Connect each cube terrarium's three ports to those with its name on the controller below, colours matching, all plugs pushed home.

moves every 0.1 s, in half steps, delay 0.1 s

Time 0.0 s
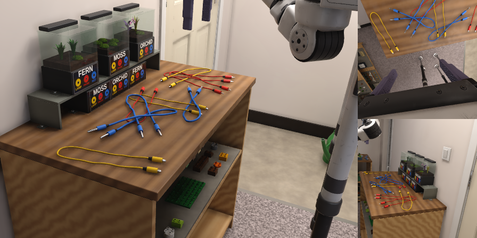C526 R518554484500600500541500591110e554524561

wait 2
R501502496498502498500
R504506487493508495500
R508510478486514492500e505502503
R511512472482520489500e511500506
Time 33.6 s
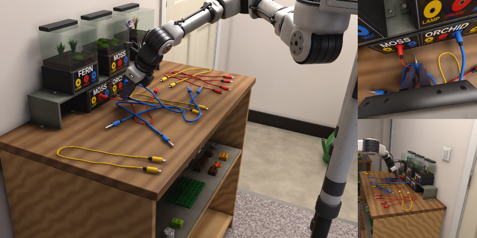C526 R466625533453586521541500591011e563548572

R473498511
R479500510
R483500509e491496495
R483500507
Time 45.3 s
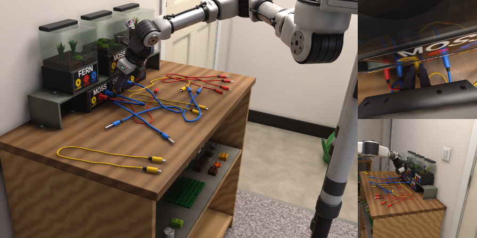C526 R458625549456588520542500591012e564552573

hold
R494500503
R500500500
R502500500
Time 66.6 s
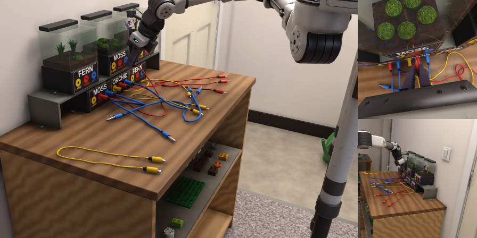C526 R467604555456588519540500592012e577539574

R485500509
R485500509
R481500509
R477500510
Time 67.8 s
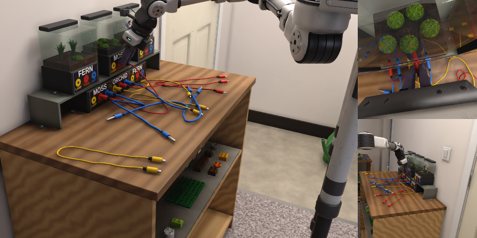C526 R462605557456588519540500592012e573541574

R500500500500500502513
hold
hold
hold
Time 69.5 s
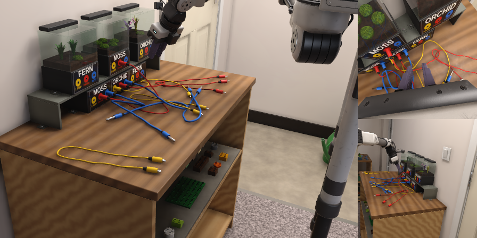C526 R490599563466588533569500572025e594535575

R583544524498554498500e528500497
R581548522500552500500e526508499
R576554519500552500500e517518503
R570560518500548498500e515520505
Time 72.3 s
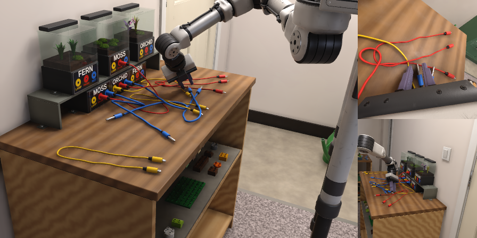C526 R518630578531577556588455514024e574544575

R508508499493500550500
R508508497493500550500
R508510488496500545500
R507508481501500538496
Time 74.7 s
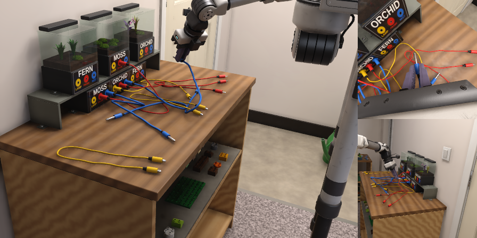C526 R508604578469586541580500561012e612537574

R439556533498440498500e493552516
R446568526498444498500e486552515
R457572520500456500500e484552513
R464568516500468500500e475548510
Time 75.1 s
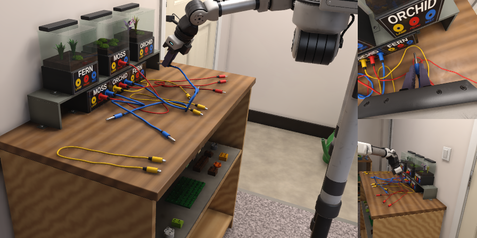C526 R496614584457587525550500586012e610546577

R476554512500482500500e481532507
R483538509e483524505
R487520506
R489510506
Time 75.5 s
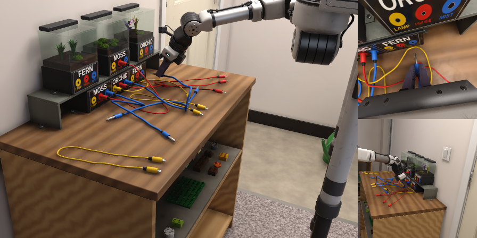C526 R491624586454587520541500591012e606553578

hold
R496498503
hold
hold
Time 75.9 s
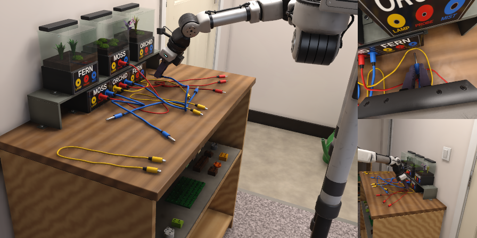C526 R490625587454587520541500591012e605555578

hold
R490500504502500502500
R479500510503500506500
R474500513
R478500512
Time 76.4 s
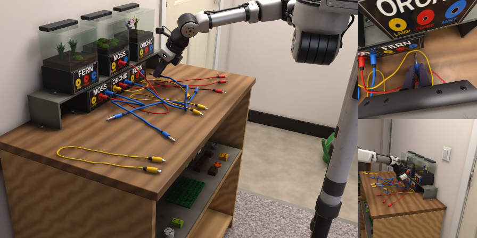C526 R488625588453586521541500591012e603555579

R481498507
R483500507
R481500509
R479500510
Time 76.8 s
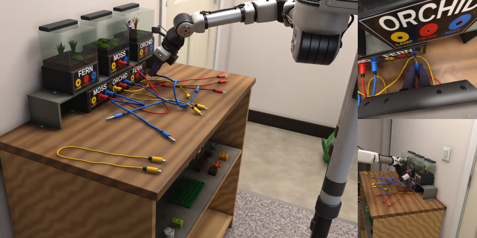C526 R484625589452585521541500591012e600556579

R475498510e474494501
R474498513
R468498514
R468498514
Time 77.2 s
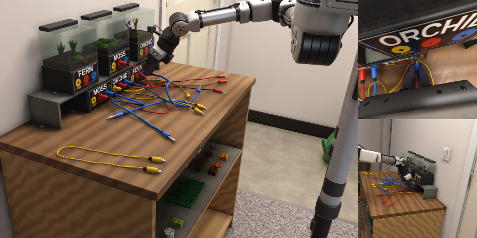C526 R480625591453586521541500591012e596556579

R472500513
hold
R494498501
R500498498
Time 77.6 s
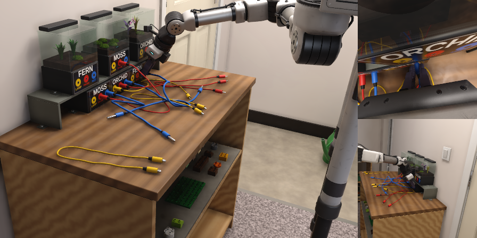C526 R478625592454586521541500591012e593557579

R502498498
hold
hold
R500498498500500502513
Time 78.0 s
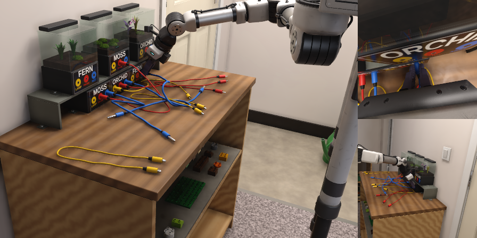C526 R478625592453586521541500591012e594557579

hold
hold
R502498498
hold
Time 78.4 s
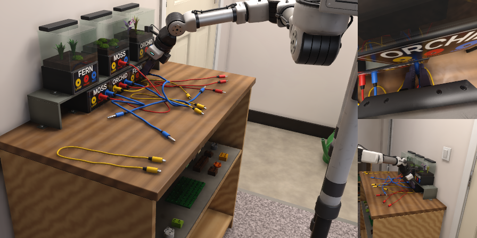C526 R478625592453585522541500591012e594557579

hold
R506494499
R515480495
R538468495500506500500
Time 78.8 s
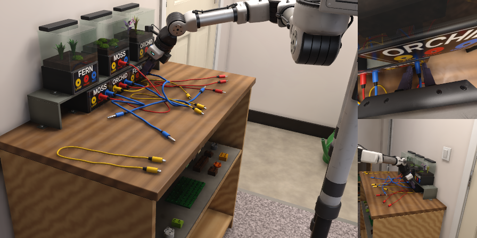C526 R478624592452585521541500591025e595557579

R565466501500516500500e558468494
R582474506500534498500e561464491
R581484510500552498500e541466491
R575494511500566498500e525480494
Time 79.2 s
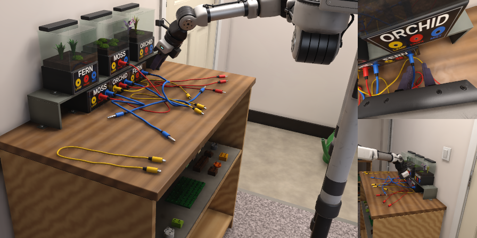C526 R489618592455585527551500586025e604551578

R569496512500572498500e510482496
R569496512500572498500e502486498
R569498510500572500500e498488498
R569498510500572500500e494492499
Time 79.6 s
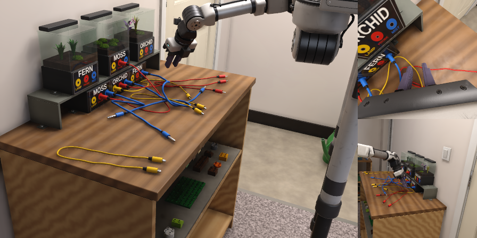C526 R504617595472586543584500554025e607548577

R568498508498574500500e490494500
R568500506498574498500e492498501
R568500506498572498500e494500501
R570502506500572500500e496502501
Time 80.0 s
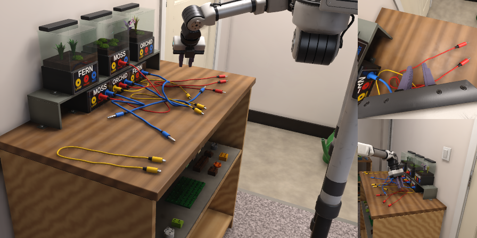C526 R517617597497586550600500506025e607546577

R570502504500572500500e502508502
R569504502498572500500e504510501
R567504502498572500500e506512501
R567506502500572500500e504490497
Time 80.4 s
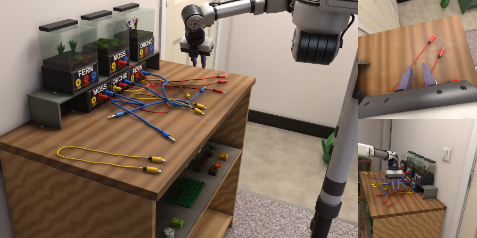C526 R531617598521587545591500458025e607548577

R567508500500570500500e507478495
R565510501500560500500e519488495
R563516501500548500500e530504495
R553522503500530500500
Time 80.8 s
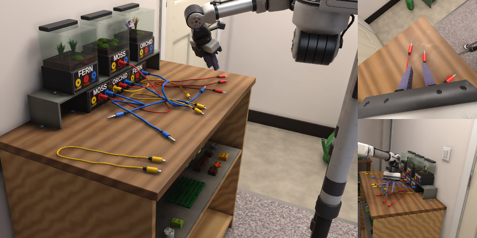C526 R545619598539587530561500421025e609546577

R535526502500516500500
R518522501
hold
hold
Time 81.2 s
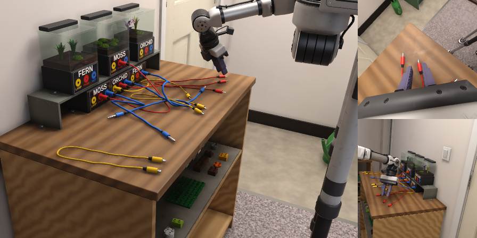C526 R553623599543587524549500413025e614548576

hold
R502514498
R501530496500500498500
R501538496
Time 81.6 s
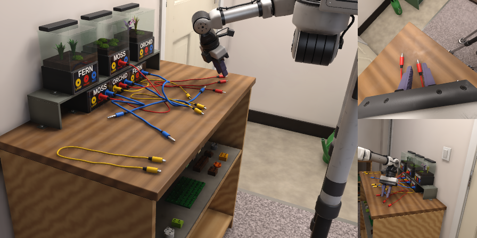C526 R553625598543587524549500413025e614549576

R500534498
R502528498
R500520498502500500475
R500510500
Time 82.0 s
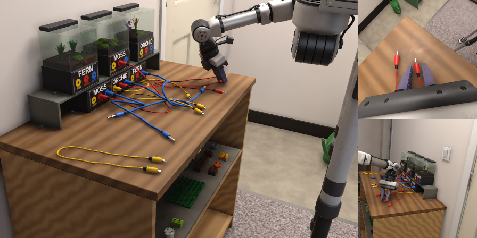C526 R553632598544587524549499413025e613553577

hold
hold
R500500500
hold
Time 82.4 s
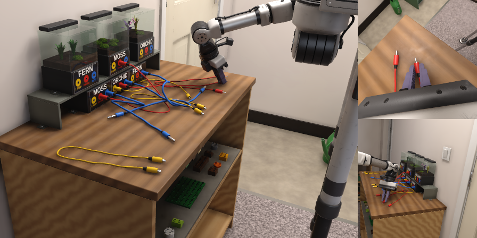C526 R553633598544587525549500413012e613554577

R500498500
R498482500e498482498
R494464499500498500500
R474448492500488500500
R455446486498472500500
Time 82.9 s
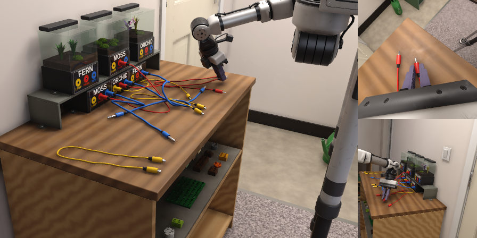C526 R552628598543587525550500413012e613551577

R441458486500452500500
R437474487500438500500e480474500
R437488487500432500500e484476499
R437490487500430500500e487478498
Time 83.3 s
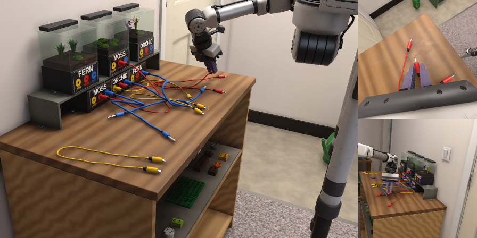C526 R541621595532587538576500435013e609546577

R438494484500428500500e498488498
R436494483500428500500e500488498
R436496483498428500500e504492497
R436496483498428500500e506494497
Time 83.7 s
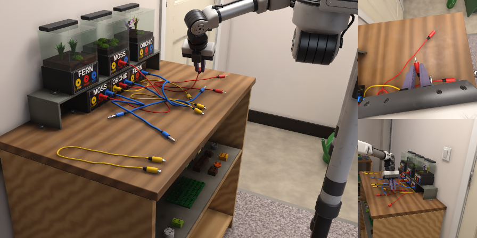C526 R528619591511586549598500480012e607543576

R436498483498428500500e510498498
R436500481500428502500e510500498
R435500479500428502500e508502499
R437502479500428500500e510506500
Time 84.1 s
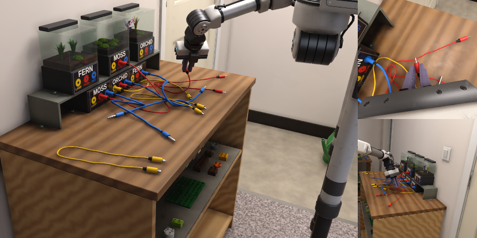C526 R515619587485587548596500529012e608542576

R437502477498428500500e506508501
R437504477498428500500e502508502
R437506477500430500500e494510503
R437510477500434500500e485512505
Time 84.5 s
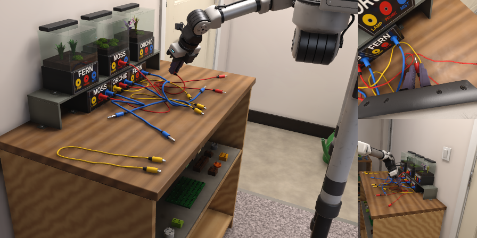C526 R503619582464587535570500571012e609543576

R437514479500446500500
R442518482500462500500
R455522488500478500500
R471522495
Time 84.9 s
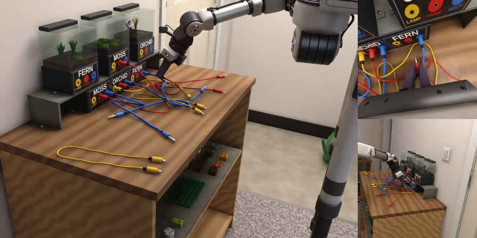C526 R491622578455587521543500591012e604546577

R480516503
R487506504
R493500505
hold
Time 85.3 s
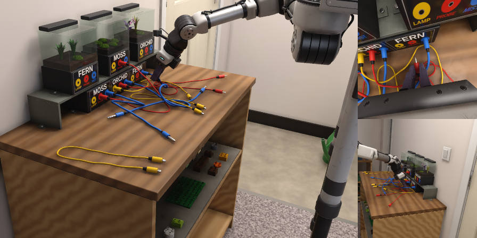C526 R487625578455587520541500591012e600549578

R498500500
hold
hold
hold
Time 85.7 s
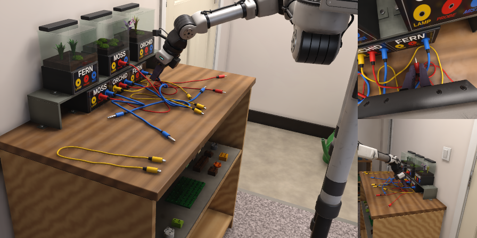C526 R487625578455587520541500591012e599549578

R500500500494500487500
R498500500488498476500e455476498
R496498499485498470500
R496498501487500474500
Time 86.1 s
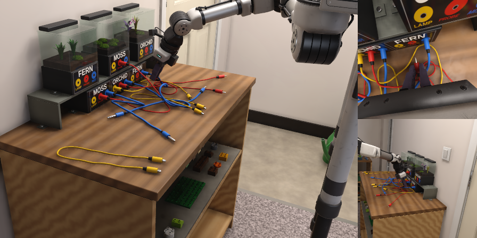C526 R486625578464592516540500592012e595547578

R485498505493500483500
R473498511
R468500514
R468500516
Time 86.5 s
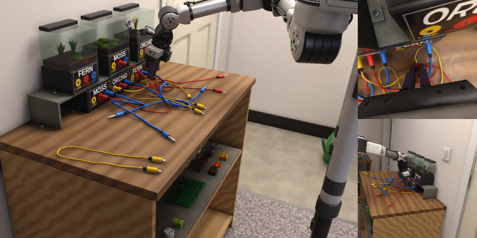C526 R483624580474596511540500592012e586546578

R474500513
R479500510
R483500509
R485500509e489498498
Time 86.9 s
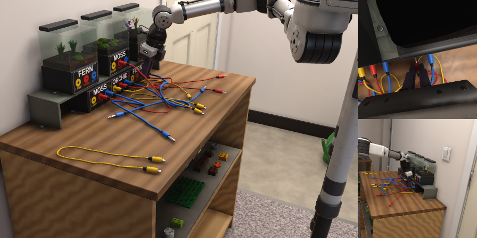C526 R478624582473596512540500592012e582548577

R487500506e489498498
R487500504501500504500e489496498
R487500506506502513500e506500501
R487500504510502521500
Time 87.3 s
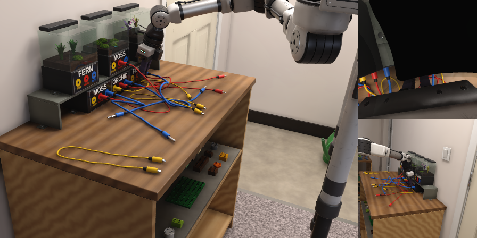C526 R476625583473595512540500592012e579548577

R483498507507502517500
R479496508504500510500
R477498508
R487500504
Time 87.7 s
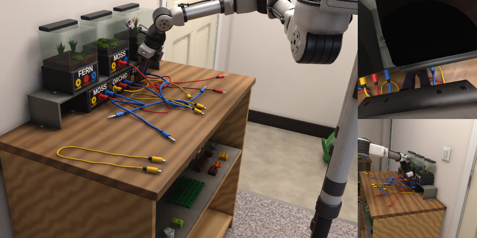C526 R474625584466593516541500591012e582549577

R494500501
R500500498
R502500498
hold
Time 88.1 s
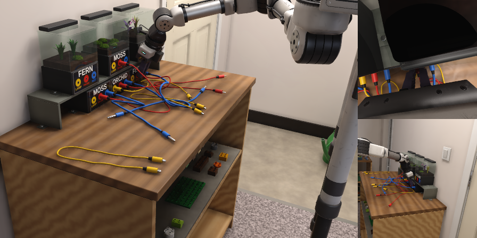C526 R474625584465592516541500591012e582549577

hold
R500498498500500502513
hold
hold
hold
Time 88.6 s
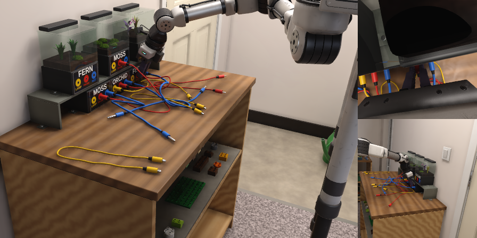C526 R474625584464592517541500591015e583549577

R502498500
R508484497
R517466491500498500500
R528448475500488500500e534464496
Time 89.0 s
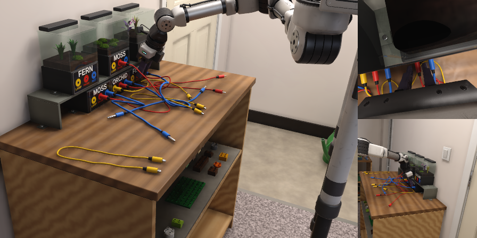C526 R475623583464592517541500591025e584548577

R539440459500476500500
R542444450500456500500
R540458448498442500500
R534470449498430502500e555520502
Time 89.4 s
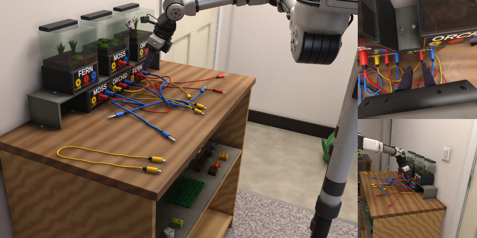C526 R482612577461592511526499596025e593542577

R530474452498426502500e543524503
R530478452498426502500e531528503
R532480452498426502500e527536503
R534482451498426502500e515538503
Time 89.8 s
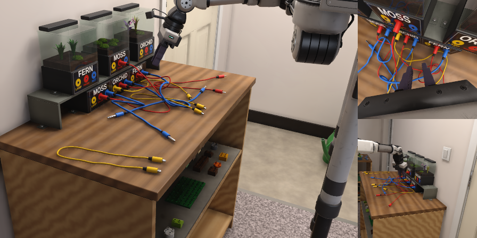C526 R489606567459591491478500598025e602546578

R534482451498426502500e511536504
R536486451498426502500e503532504
R538492451496424501500e492526503
R540500450496424501500
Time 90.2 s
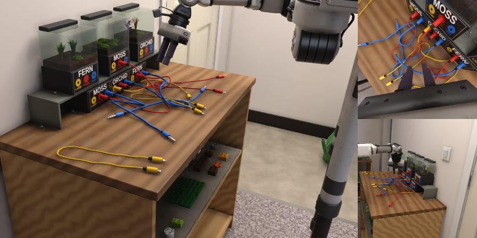C526 R496603557467590471433499575025e605553578

R538502453498426500500
R541508454498426500500e480522503
R541512456498426500500e472518503
R541516456496426501500e472522503
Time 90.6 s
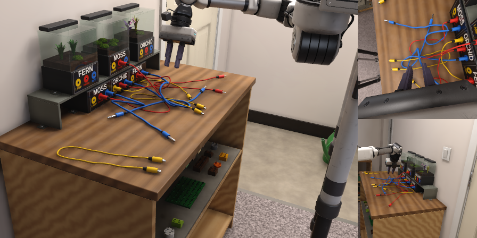C526 R504603548486589458405500532025e602559579

R539518459496426501500e468522504
R540520461496426499500e466514502
R540522462498426498500
R538524465498426498500
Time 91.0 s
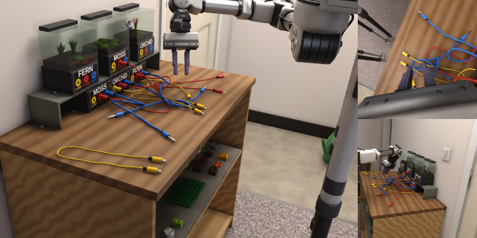C526 R512607540508588454402499481025e596563579

R537526465498428498500e460492501
R537532465498430498500e461478499
R537534465498434498500e465464498
R535542467498448498500e471472497
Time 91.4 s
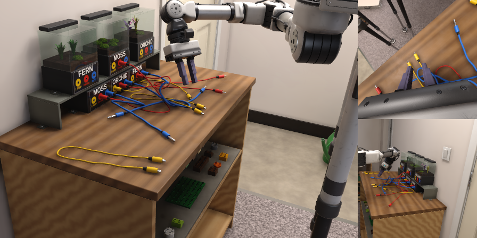C526 R520612533531588463423500436025e588562579

R530546472500462498500e479486498
R519544480500478500500
R510534490
R504518497
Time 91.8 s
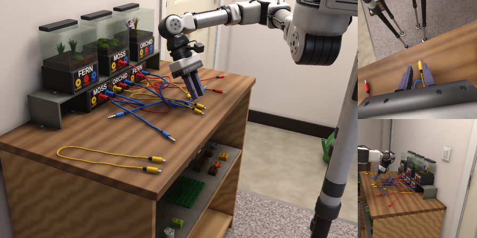C526 R526621527541587473445500416025e584560579

hold
hold
hold
R497514494503506504500
R496528490505512507500
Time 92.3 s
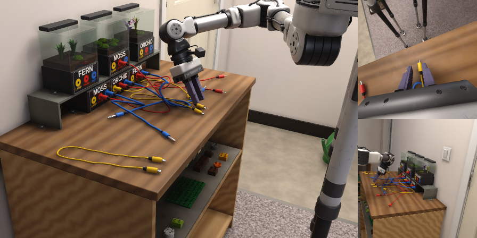C526 R526623527541587473445500416025e584561579

R496536490505512507500
R499534496
R500526498502502502500
R500518500502500502475
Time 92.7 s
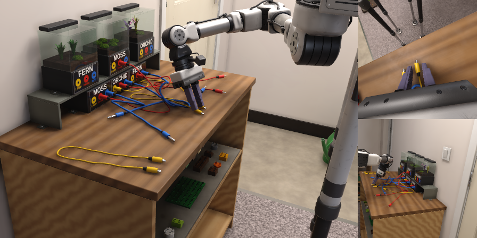C526 R526630525536589473440500420025e586564579

R500510500
hold
hold
hold
